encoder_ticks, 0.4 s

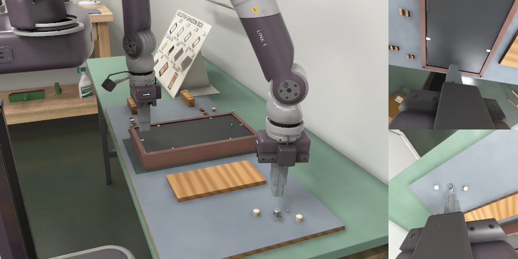R joints 31 63 26 63 1 27 76, 454 -425 81, 0 0 -100, -95 31 0, 0. L joints -52 47 36 95 3 1 50, 259 -67 89, 0 0 -100, 1 -100 0, 0. Torso joints 828. Base. Camera 83 -976 524, 30 85 -44, 94 -33 0
2401,2769,2342,2769,2054,2358,2918,0,1454,2584,2462,3126,2079,2063,2617,0,828,0,0,2048

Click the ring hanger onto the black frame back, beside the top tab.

2394,2786,2330,2750,2054,2373,2925,24,1454,2587,2459,3127,2072,2063,2625,0,828,0,0,2048
